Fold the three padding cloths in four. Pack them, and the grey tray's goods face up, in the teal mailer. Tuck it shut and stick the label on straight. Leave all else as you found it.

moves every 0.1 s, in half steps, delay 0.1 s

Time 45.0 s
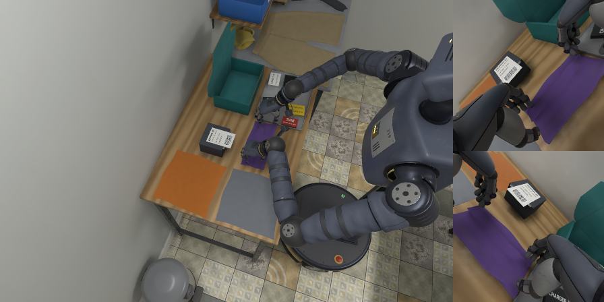C562 R546787438509600497401510507042t515518624i521575625m504575625r487575622l472577610e635735482 L531788393510599497582490443042t515481624i521425626m504425625r487424621l473422609e553736299

R525518492504502515500 L526518494504494515500
R522524492503502510500 L523524493503496510500
R518530493502500506500 L520530496502498506500
R513534494501500502500 L513532497
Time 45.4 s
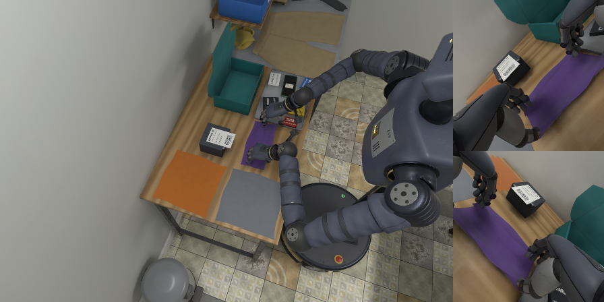C562 R551792436500600499400501508042t515518624i521575625m504575625r487575622l472578610e641737481 L536792392501600500584499446042t515481624i521425626m504425625r487424621l473422609e558740297

R510536497 L510536497e507510499
R509530498 L507530496
R506520498 L505520496
R503510497 L503510497
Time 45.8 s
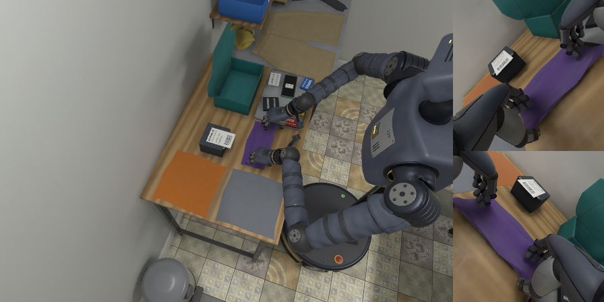C562 R553799435500600500400500508042t515518624i521575625m504575625r487575622l472578610e643739479 L538799391500600500584500446042t515481624i521425626m504425625r487424621l473422609e560742297

R502504499
hold
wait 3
L498498501
hold
